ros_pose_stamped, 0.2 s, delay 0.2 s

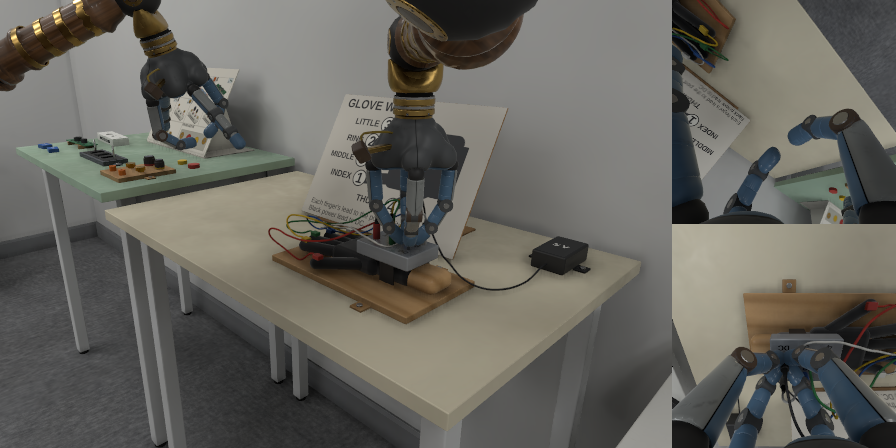R 684 -199 98, 1 0 -100, 71 70 0, 6, tips 0 -11 178, 12 0 178, 0 14 179, -13 -1 179. L 589 254 196, 34 0 -94, -94 0 -34, 21, tips 0 21 163, 146 0 158, 0 -21 163, -146 0 157. Base. Camera 88 -667 373, 65 69 -33, 73 -69 0
right_pose: {position: {x: 0.6845, y: -0.1994, z: 0.0976}, orientation: {x: 0.385, y: 0.923, z: -0.001, w: 0.004}}
right_gripper: {position: 0.0056}
right_thumb: {thumb_x: 0.0000, thumb_y: -0.0110, thumb_z: 0.1779}
right_index: {index_x: 0.0119, index_y: -0.0002, index_z: 0.1781}
right_middle: {middle_x: -0.0001, middle_y: 0.0142, middle_z: 0.1786}
right_ring: {ring_x: -0.0131, ring_y: -0.0005, ring_z: 0.1786}
left_pose: {position: {x: 0.5895, y: 0.2537, z: 0.1958}, orientation: {x: -0.695, y: 0.697, z: -0.124, w: 0.123}}
left_gripper: {position: 0.0215}
left_thumb: {thumb_x: 0.0000, thumb_y: 0.0205, thumb_z: 0.1626}
left_index: {index_x: 0.1457, index_y: 0.0003, index_z: 0.1575}
left_middle: {middle_x: -0.0001, middle_y: -0.0206, middle_z: 0.1631}
left_ring: {ring_x: -0.1457, ring_y: 0.0001, ring_z: 0.1574}
base: {forward: 0.0000, left: 0.0000, turn_left: 0.000}

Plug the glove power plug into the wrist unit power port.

right_pose: {position: {x: 0.6834, y: -0.1999, z: 0.0835}, orientation: {x: 0.385, y: 0.923, z: 0.000, w: -0.001}}
right_gripper: {position: 0.0000}
right_thumb: {thumb_x: 0.0000, thumb_y: 0.0065, thumb_z: 0.1664}
right_index: {index_x: -0.0146, index_y: -0.0002, index_z: 0.1597}
right_middle: {middle_x: -0.0001, middle_y: -0.0148, middle_z: 0.1586}
right_ring: {ring_x: 0.0150, ring_y: 0.0005, ring_z: 0.1586}
left_pose: {position: {x: 0.5897, y: 0.2535, z: 0.1956}, orientation: {x: -0.695, y: 0.697, z: -0.124, w: 0.123}}
left_gripper: {position: 0.0216}
left_thumb: {thumb_x: 0.0000, thumb_y: 0.0198, thumb_z: 0.1627}
left_index: {index_x: 0.1452, index_y: 0.0003, index_z: 0.1579}
left_middle: {middle_x: -0.0001, middle_y: -0.0207, middle_z: 0.1630}
left_ring: {ring_x: -0.1457, ring_y: 0.0002, ring_z: 0.1574}
base: {forward: -0.0001, left: 0.0000, turn_left: -0.001}
